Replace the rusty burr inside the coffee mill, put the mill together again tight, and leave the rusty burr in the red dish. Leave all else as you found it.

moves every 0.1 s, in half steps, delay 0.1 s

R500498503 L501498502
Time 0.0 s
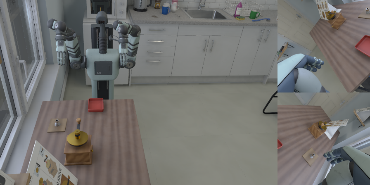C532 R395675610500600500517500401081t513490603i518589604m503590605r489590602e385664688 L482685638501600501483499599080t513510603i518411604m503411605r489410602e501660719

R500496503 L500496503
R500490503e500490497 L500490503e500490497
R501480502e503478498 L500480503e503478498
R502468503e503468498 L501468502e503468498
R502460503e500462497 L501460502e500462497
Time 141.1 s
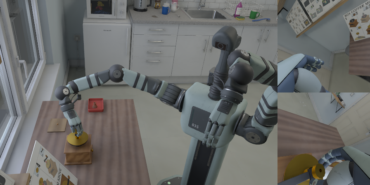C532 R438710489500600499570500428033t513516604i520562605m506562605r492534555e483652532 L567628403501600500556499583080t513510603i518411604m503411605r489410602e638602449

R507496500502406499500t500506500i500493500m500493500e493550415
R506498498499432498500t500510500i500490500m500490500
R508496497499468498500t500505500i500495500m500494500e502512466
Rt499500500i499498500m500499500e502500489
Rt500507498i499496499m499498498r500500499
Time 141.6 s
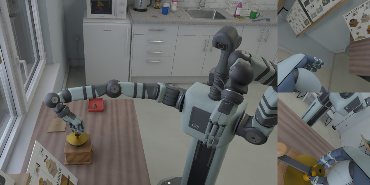C532 R439710489502600499599498487022t513521605i521556606m506555606r492534555e481663517 L568628402501600500556499583080t513510603i518411604m503411605r489410602e638602449

Rt501515496i499493498m499495497r500500497
R504498499501522502500t501518494i499491497m500492496e501480512
R503498500501556502500t501517495m500493497
R504496502501582502500t501517495i498490497m500493498r500500498
R504496502501596502500r500500498
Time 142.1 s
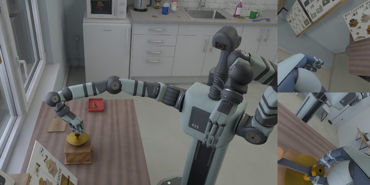C532 R438710489501600500595499469019t512523604i521556605m505554604r492534552e482658521 L567628402501600500556499583080t513510603i518411604m503411605r489410602e638602449

R506498501498584501500t503517495r500500498
R506498501498558501500
R506498501500540500500t505517495r500501498
R504498499500534500500
R506498501501532502500
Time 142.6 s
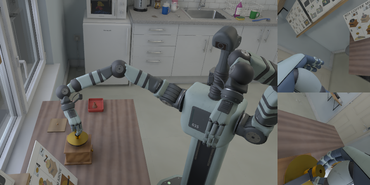C532 R438710489501600499557499418019t510523604i520555605m505554605r492534550e486644535 L568628403501600500556499583080t513510603i518411604m503411605r489410602e638602449

R506498501501534502500r500501498
R504498499501552502500
R504498499500578500500
R506500501501594502500
R506500501503602500500e547436499
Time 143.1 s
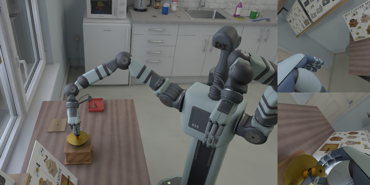C532 R438710489500600499512499401019t511522604i520554605m505553605r491536547e493635541 L567628403501600500556499583080t513510603i518411604m503411605r489410602e638602449

R506498501503604500500e548430454
R504498502501602502500t506518495r500501500e550430410
R506498501501602502500e553440377
R504498499501604502500
R504498499501604502500e544478392
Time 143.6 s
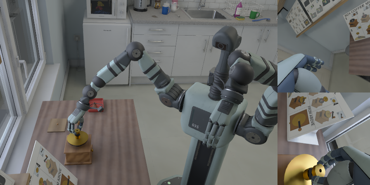C532 R438710489500600499426499432019t512523604i520556606m505554605r491536547e506617527 L568628402501600500556499583080t513510603i518411604m503411605r489410602e638602449

R504496499501602502500
R503496498503602500500t504516495i498488497
R503496498503602500500
R503496498501602502500
R503496498501600502500t502516495i498489497m500494498
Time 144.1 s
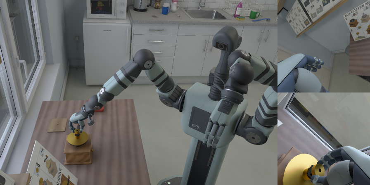C532 R439710489500600500402500521019t514523604i520556606m505553605r491537547e515616502 L568628402501600500556499583080t513510603i518411604m503411605r489410602e637602449

R503496498501578502500t501508498i499495499m500497499
R503496498501544502500t500501500i500501500m500501500
R502496499t501500500
R502496499500494500500t501500500i500501500m500501500
R503498500500466500500t501500500i500501500
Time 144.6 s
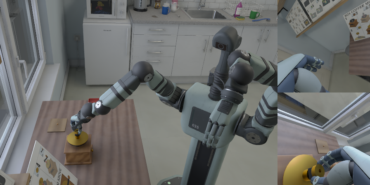C532 R439710489500600501429499571022t513521605i520557606m505555605r491537547e514623490 L567628402501600500556499583080t513510603i518411604m503411605r489410602e638602449

R503500500499432498500t501499500i500502500m500501500
R503500500499410498500t501495499i500506499m500506499r500500501
R503500500499400498500t500493499i500506499m500508499r500499504
R503500500499398498500t499496500i500503500r500498505
R503500500499398498500t499499500m500502500r500498506
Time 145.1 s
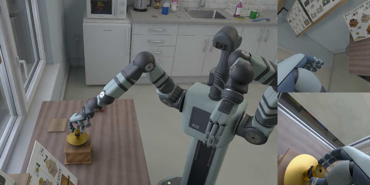C532 R439710489500600501401500516032t514517604i520562605m505560605r492536548e515616502 L568628403501600500556499583080t513510603i518411604m503411605r489410602e637602449

R501500502500398500500i500499500
R501500502499396498500r500499503
R503498500499396498500
R503498500497396500500
R503500500499396498500
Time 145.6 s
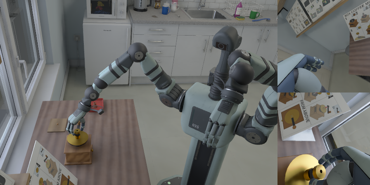C532 R439710489500600500430500429034t513516604i520562605m505563605r492534555e506617525 L568628403501600500556499583080t513510603i518411604m503411605r489410602e637602449

R503500500500396500500
R503498500500396500500
R504498499499396498500
R504500499499400498500
R502500503500406500500
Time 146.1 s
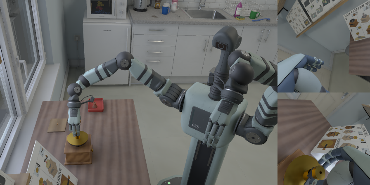C532 R439710488500600499519499402034t513516604i520562605m505562605r492534555e491635533 L568628402501600500556499583080t513510603i518411604m503411605r489410602e638602449

R501498504500408500500e464590485
R502496503502406499500
R507492500500402497500t499502500i500497500m500498500
R507496500499406498500t499506500i500493500m500495500e491552422
R506498498499422498500t500509500i500490500m500492500
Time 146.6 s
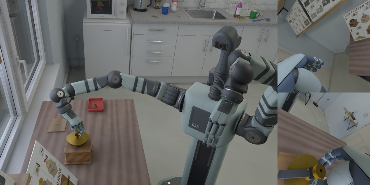C532 R438710489500600500588500453033t513516604i520562605m505562605r492534555e481658526 L568628403501600500556499583080t513510603i518411604m503411605r489410602e638602449

R506496498500458500500t500510500i500494500m500490500e502514456
R507496500t500498500i500499499m500496500
R507496502500498500500t500501499i499497499m500501500
Rt501509498i499494499m500499499r500500499
Rt502515496i499492498m500496498r500500497
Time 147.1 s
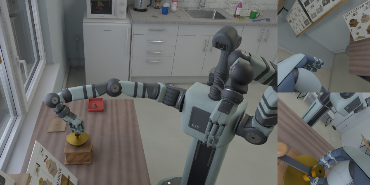C532 R439710489501600499599499487023t512519605i520555605m505555605r492534555e481662517 L568628403501600500556499583080t513510603i518411604m503411605r489410602e638602449

R504498499501514502500i499493498m500495498
R504498499501546502500t502514497i499493498m500495498e504464535
R504496502501576502500i498492498r500500498
R505498504501592502500t502514496r500500498
R506498501498600501500t503516496i498491498m500495498r500500498
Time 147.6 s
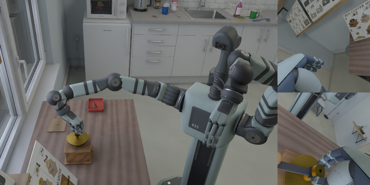C532 R438710489501600500591499458020t512522604i521554605m505554604r492534552e482655524 L567628403501600500556499583080t513510603i518411604m503411605r489410602e638602449

R506498501498604501500t504517495m500494498r500500498
R506498501500604500500t504518495i499491497r500501498
R507500500501604502500r500501498
R507500500501604502500
R506500501501604502500e547438512
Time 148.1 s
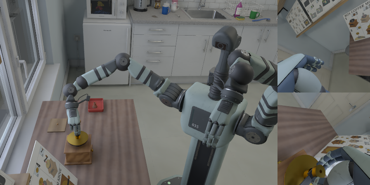C532 R438710489500600499519499402019t510521604i521553605m505554604r492534549e492636541 L567628403501600500556499583080t513510603i518411604m503411605r489410602e638602448

R506500501501602502500t506518495i498492498r500501499e547430467
R506498501501602502500e549428423
R506498501501604502500e552436383
R506498498500604500500e550452374
R506498498500604500500t506517495i498489497m499492497r500501499
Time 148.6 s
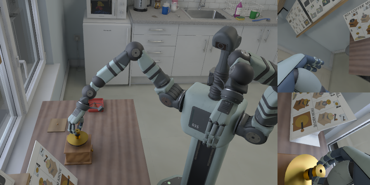C532 R439710489499600500430499428019t511523604i520555606m505555605r492536547e505618530 L568628402501600500556499583080t513510603i518411604m503411605r489410602e638602449

R506498498501604502500
R505498496501602502500
R505498496501602502500
R503496498503604500500
R502496496503602500500
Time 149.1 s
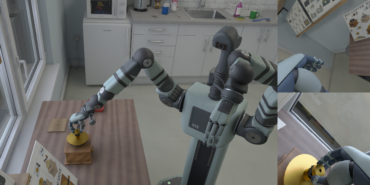C532 R439710489499600500401499515019t513523604i520555606m504554605r492537546e514616503 L568628403501600500556499583080t513510603i518411604m503411605r489410602e638602449

R504496495501588502500t502510497i499493498m500496498
R504496495500554503500t500502500i500499500m500499500
R502496496500522500500t500500499i500501500m500501500
R503496498500500500500t501500500i500501500m500501500
R503498498500478500500t501500500i500501500m500501500
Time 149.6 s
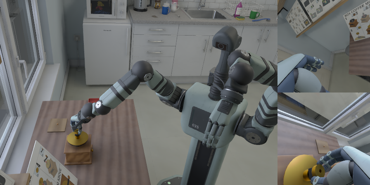C532 R439710489499600501429499570022t512521605i521556606m504555605r492537546e513623491 L567628403501600500556499583080t513510603i518411604m503411605r489410602e638602449

R503498498500442500500t501500500i500501500m500501500
R502500499500414497500t501496500i500504500m500504500
R503500500500402497500t500495500i499508499m500507500r500498503
R504500502499398498500t500496500i499506499m501507499r500499504
R504500502497398500500t499499500i499502499m501503500r500500505
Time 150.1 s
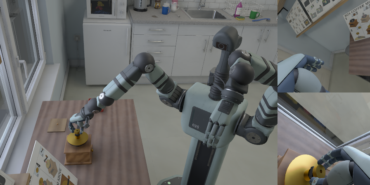C532 R439710488500600501402500521030t513518605i521561606m504560605r492536547e514616501 L568628403501600500556499583080t513510603i518411604m503411605r489410602e638602449

R503500500499398498500i500499500m501500500r500499505
R503500500500396500500r500499504
R501500502500396500500r500499503
R501500502499396498500
R503498500499396498500
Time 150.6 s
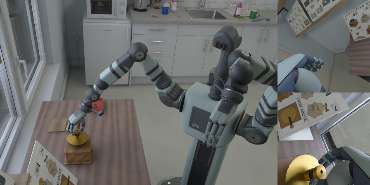C532 R439710488499600500426499433033t513517605i520563606m505563605r492534554e507617524 L568628403501600500556499583080t513510603i518411604m503411605r489410602e637602449

R503498500499396498500
R503500500499396498500
R503500500499396498500
R504500499500398500500
R503498500500404500500
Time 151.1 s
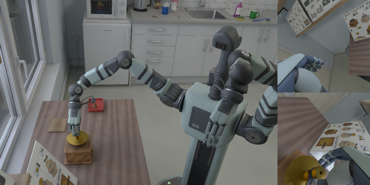C532 R439710488500600499513499401033t513516605i520562606m505563605r492534555e492634533 L568628403501600500556499583080t513510603i518411604m503411605r489410602e638602449

R502498503500410500500e460594493
R502496506500408500500e471580469
R506494501500402497500t500502500i500498500m500498500
R507496500500402497500t500505500i500494500m500495500e487560420
R506498498499414498500t500508500i500491500m500492500
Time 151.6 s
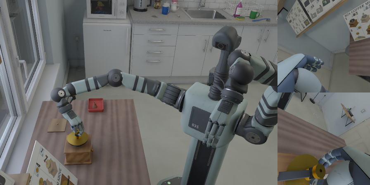C532 R438710489500600499586499448033t513517605i520562606m505562605r492534555e482657527 L568628403501600500556499583080t513510603i518411604m503411605r489410602e638602449

R508496497500446500500t500508500i500494500m500493500e501522449
R507496500t500500499i500498500m500495500e502504476
Rt500502499i500497499m500499500e501498492
R506498501500500500500t500509498i499494499m500498499
Rt501516496i499492498m500495497r500500498
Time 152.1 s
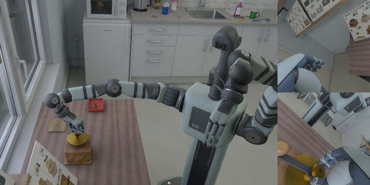C532 R439710489501600500599499487023t513520605i520556606m505555606r492534555e481662517 L568628403501600500556499583080t513510603i518411604m503411605r489410602e638602449

Rt502520494i498491497m500493496
R504496499500506500500m499493497r500500498
R506496501501534502500i498490497r500500498e502472526
R506496501500568503500r500500498
R505496504500590503500t501515496i499491497m500495498r500500498
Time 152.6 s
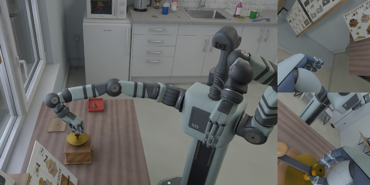C532 R438711488501600500597499477020t513522604i520555605m505554604r492534552e481660519 L567628402501600500556499583080t513510603i518411604m503411605r489410602e638602449

R507498502500600500500t501513497i499492498m500496499r500500498
R506498501500602500500t502515496r500500498
R506498501500604500500t503518495i499492498m500494498r500500498
R506498501501604502500t504520494m500493497r500501498e546430558
R506498501501602502500
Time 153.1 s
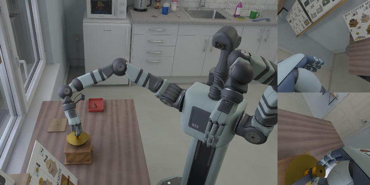C532 R439710489501600499542499409020t511521604i520554605m505554605r492534549e488641537 L568628403501600500556499583080t513510603i518411604m503411605r489410602e638602449

R506500501501602502500t505520495r500501499e546440525
R506498501501602502500t506519495r500501499e548430481
R504498502501604502500e549424435
R506498501501604502500e550430394
R506498501501602502500t505517495i498491497m500490497e552446376
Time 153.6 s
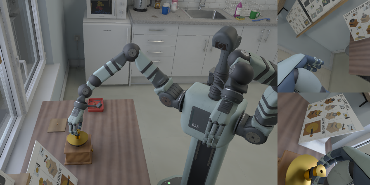C532 R439710489500600499450499413020t511523604i520554605m505556605r492536547e502623538 L568628403501600500556499583080t513510603i518411604m503411605r489410602e638602448

R506498501501602502500
R504498499503602500500
R504498499503604500500
R506496498501604502500
R506496498501604502500
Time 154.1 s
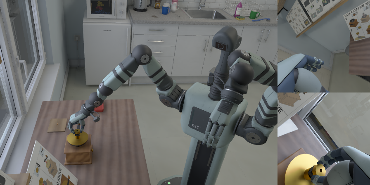C532 R439711489500600500400500491020t514523605i520556606m505556605r492536547e513614510 L567628403501600500556499583080t513510603i518411604m503411605r489410602e637602449

R506496498503602500500
R506496498503594500500t500512496i499491497m500493497
R506496498501564502500t500504499i500497499m500498499
R506496498501530502500t499500500i500501500m500501500
R504496499500504500500
